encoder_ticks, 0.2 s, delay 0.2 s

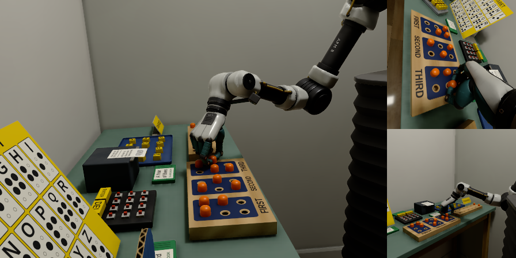R joints 13 20 98 34 -75 -21, 501 -299 37, 0 0 -100, 91 40 0, 8, tips 18 31 106, 18 62 108, 7 44 64, -10 42 57, -22 41 52. Torso joints 414. Base. Camera 945 370 365, -49 -83 -27, -85 52 -6
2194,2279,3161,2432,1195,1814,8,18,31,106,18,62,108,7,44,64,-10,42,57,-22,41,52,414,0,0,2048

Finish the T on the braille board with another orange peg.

2191,2274,3146,2429,1211,1804,0,18,33,105,18,58,106,7,45,65,-11,42,57,-21,41,52,414,0,0,2048
